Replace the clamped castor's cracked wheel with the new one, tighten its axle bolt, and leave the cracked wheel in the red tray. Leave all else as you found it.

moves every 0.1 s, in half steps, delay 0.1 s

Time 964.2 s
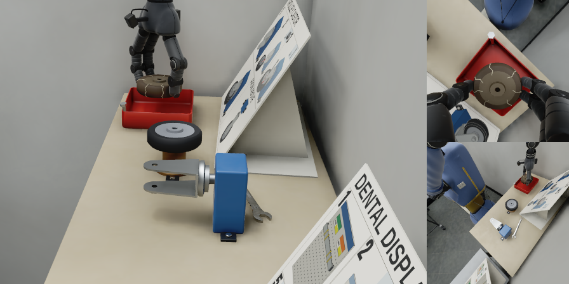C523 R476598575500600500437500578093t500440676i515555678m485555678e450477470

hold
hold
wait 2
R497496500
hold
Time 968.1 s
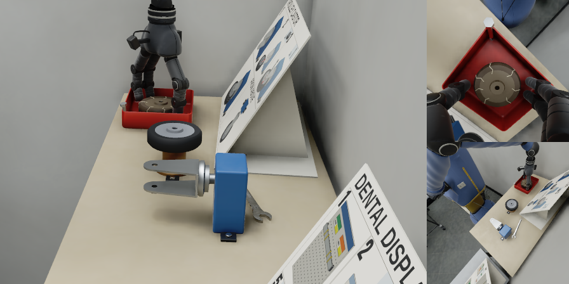C523 R477608575500600500437500578115t500430676i515568678m485568678e454482472

R503418475500510500500
R507416454500516500500e478458451
R512424430500522500500
R513440412498528501500
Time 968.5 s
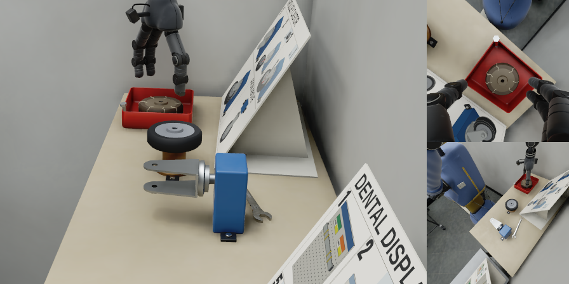C523 R478592570500600500443500582125t500426676i515573678m485573678e449474464

R516462397498530501500
R519482387498530501500e512490397
R520494381498530501500e511496396
R518498383498530501500e508500395
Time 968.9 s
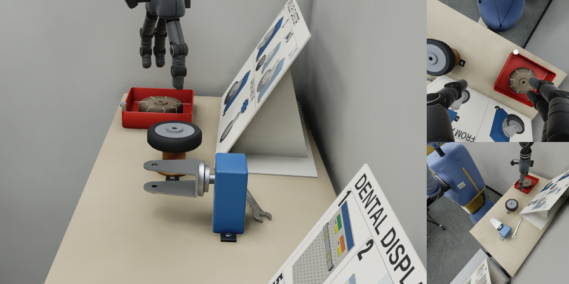C523 R482584548500600501461499592125t500425676i515573678m485573678e450470442

R518504385497530500500e508506398
R517508388497530500500e507510404
R516518397498528501500e509516410
R515528408498526501500e509522420
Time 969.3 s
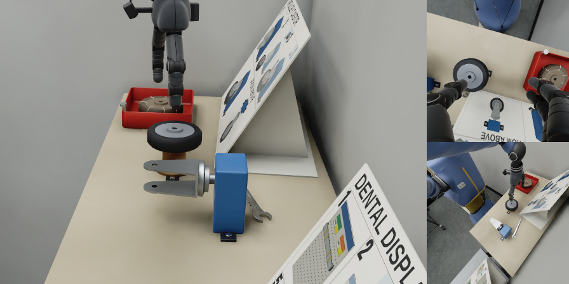C523 R486584523500600501483499599125t500425676i515573678m485573678e451470419

R509526433497520500500e509520443
R506520458497512500500e506514465
R502508483
R499502496499502498500
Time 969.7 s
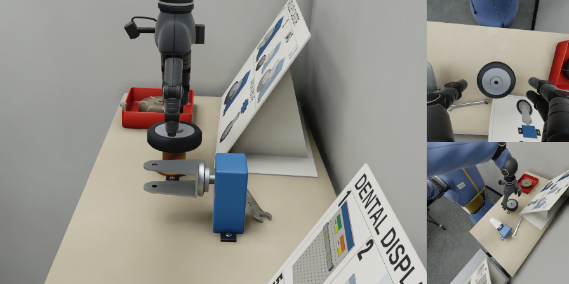C523 R489590507500600501498499600125t500425676i515573678m485573678e453474405

R497498502
R497498502500500500500
hold
hold
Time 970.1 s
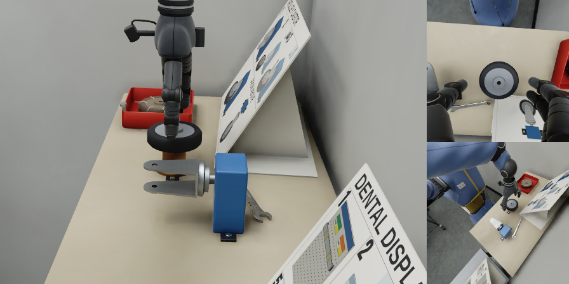C523 R489590506500600500499500600125t500425676i515573678m485573678e453474405

hold
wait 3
R498498504
hold
hold
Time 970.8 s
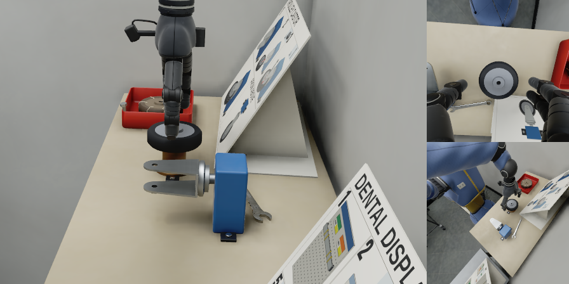C523 R489590506500600500499500600125t500425676i515573678m485573678e453474405

hold
R500508503
R498520504
R498532504
R498536504
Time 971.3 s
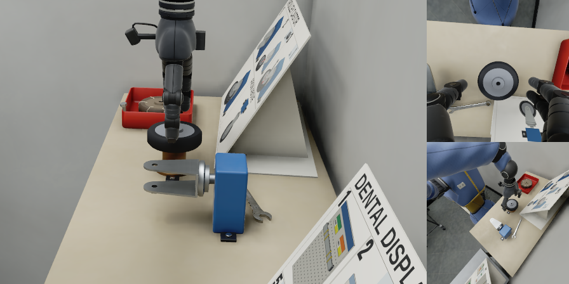C523 R489593507500600500499500600125t500425676i515573678m485573678e454475405

R498528504
R498516504
R498506501
R498500501
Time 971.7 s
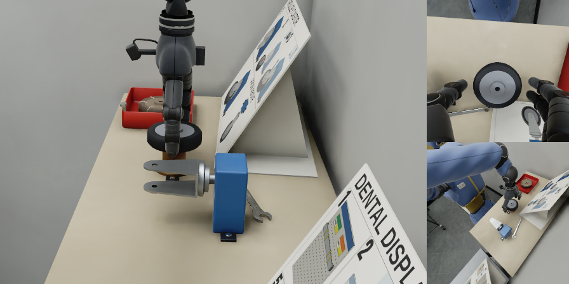C523 R490599507500600500499500600125t500425676i515573678m485573678e457479406

hold
hold
Rt500507500i500495500m500495500
hold
Rt500505500i500495500
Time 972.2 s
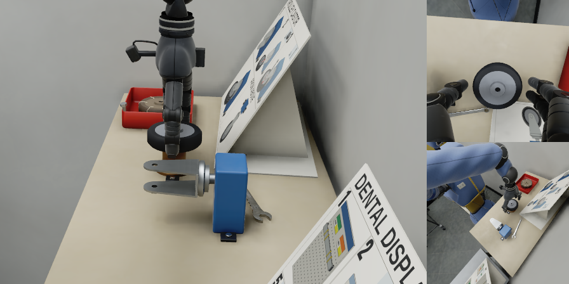C523 R490599507500600500499500600119t500429676i515570678m485570678e458479406

Ri500495500m500495500
Rt500501500i500495500m500495500
Rt500502500i500495500m500495500
Rt500503500i500495500m500495500
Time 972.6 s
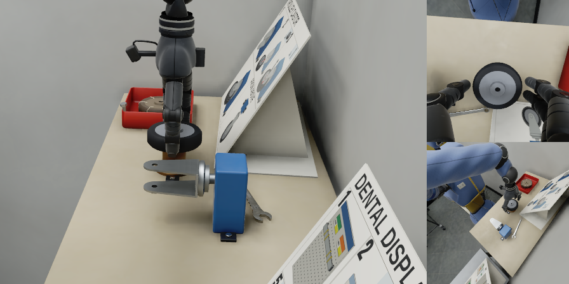C523 R490599507500600500499500600110t500432676i515564678m485565678e458479406

Rt500504500i500495500m500495500
Rt500504500i500495500m500495500
Rt500504500i500495500m500495500
Rt500503500i500495500m500495500
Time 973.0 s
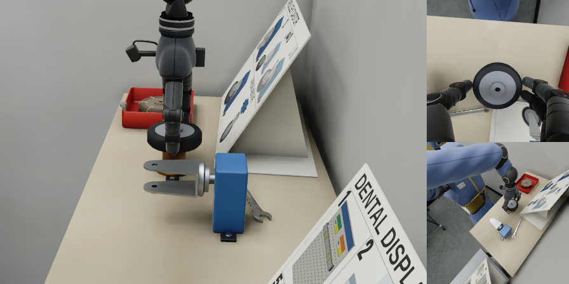C523 R490599507500600500499500600100t500436676i515559678m485559678e458479406

R498498501498500501500t500504500i500495500m500495500
Rt500501500i500499500m500499500e499496506
R497498502t500505500i500496500m500496500
Rt500511500i500492500m500492500
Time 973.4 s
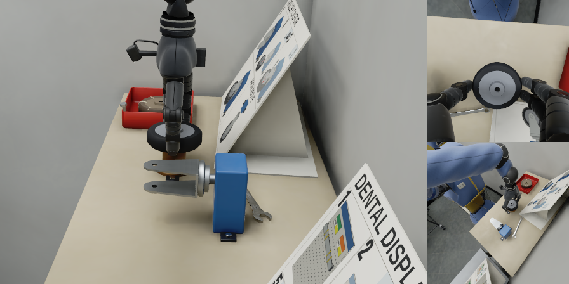C523 R490599507500600500499500600096t500438676i515556678m485556678e457479407

Rt500517500i500488500m500488500
hold
Rt500517499i500486499m500486499
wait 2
R497490500
R496480495
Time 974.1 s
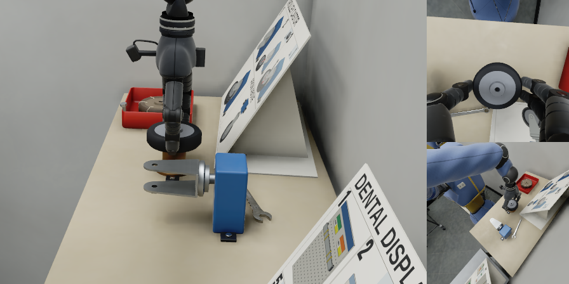C523 R489599507500600500499500600093t500440676i515555678m485555678e457478407

R489462483
R481446469
R469438456
R457440444e452472438
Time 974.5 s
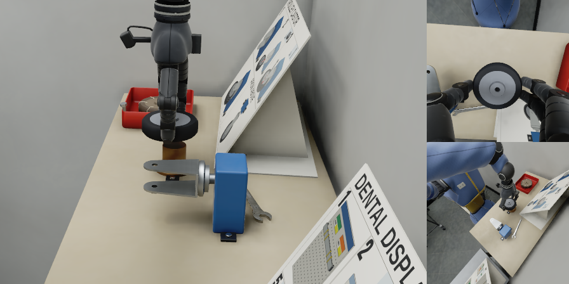C523 R487591502500600500499500600093t500440676i515555678m485555678e453475402

R445458439e452478431
R434476437e458488429
R433490436e464498427
R439494431e463504422
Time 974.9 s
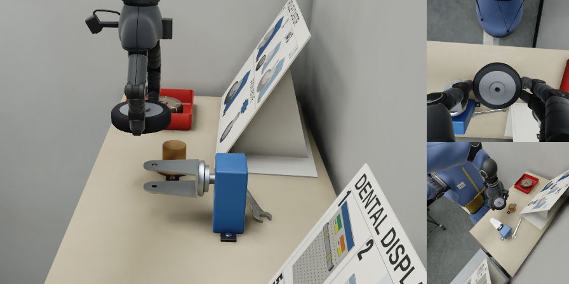C523 R475583488500600500499500600093t500440676i515555678m485555678e443470387

R455496421e461510416
R471498414e461516414
R483506412498500501500e465520416
R489518420e473524425
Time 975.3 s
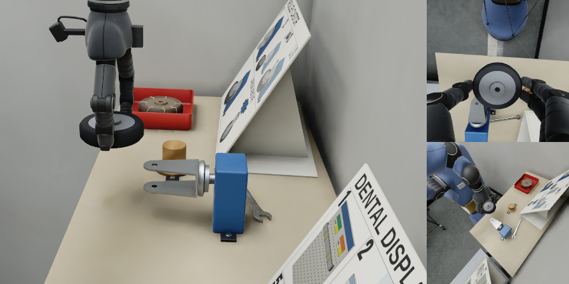C523 R466583470500600501499500600093t500440676i515555678m485555678e434472369

R493536445e492528450
R496552468e514532472
R496550488e520526487
R497536500e519518495
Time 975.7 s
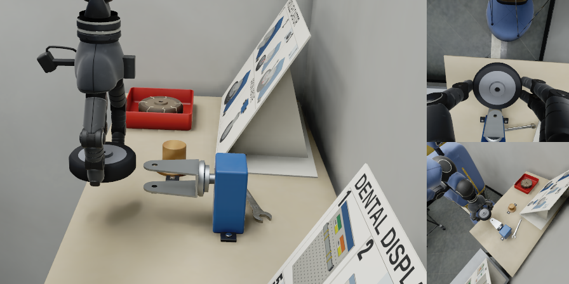C523 R466593459500600500499500600093t500440676i515555678m485555678e432478358

R497516502e509510495
Re502506493
hold
hold
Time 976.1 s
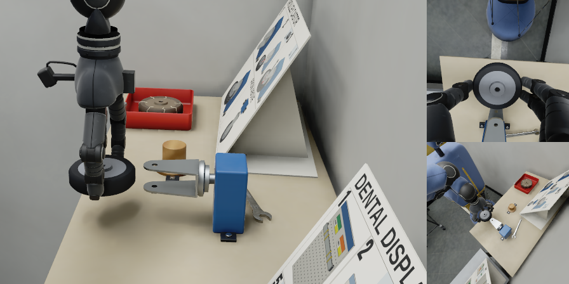C523 R465597459500600500499500600093t500440676i515555678m485555678e434480358

hold
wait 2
R507498502
R515498503
R529498505
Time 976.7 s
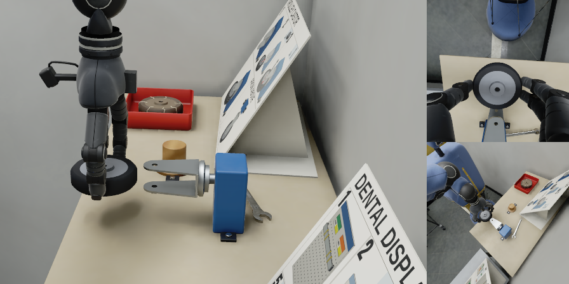C523 R467597459500600500499500600093t500440676i515555678m485555678e435480358

R539496505e512504506
R544496504e512504506
R544496504e510504507
R538496504e511506504
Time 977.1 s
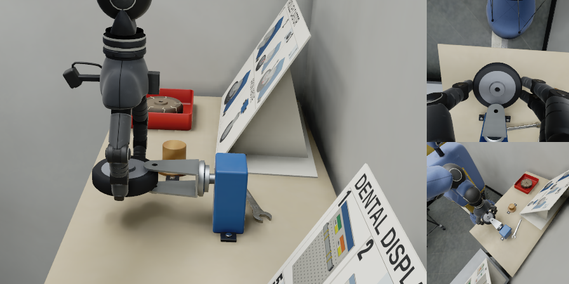C523 R475597459499600500499500600093t500440676i515555678m485555678e437481360

R530496502e508504504
R527498502500500497500e507504502
R524498502e507504502
R520496503
